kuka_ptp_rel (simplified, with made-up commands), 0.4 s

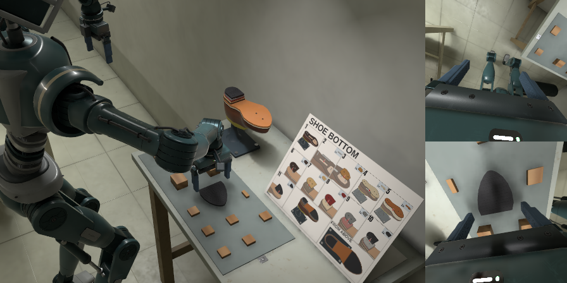R joints 84 78 -113 110 -102 63 -43, 365 -393 53, 1 0 -100, -98 21 -1, 103. L joints 152 29 -134 126 134 -62 63, 328 130 316, 0 0 -100, 0 -100 0, 110. Torso joints 401. Base. Camera -353 -1172 1077, 53 57 -63, 73 -68 0

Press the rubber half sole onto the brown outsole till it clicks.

R: PTP_REL {A1 -3.24, A2 -2.10, A3 -0.92, A4 -2.82, A5 -1.27, A6 -3.96, A7 0.29}
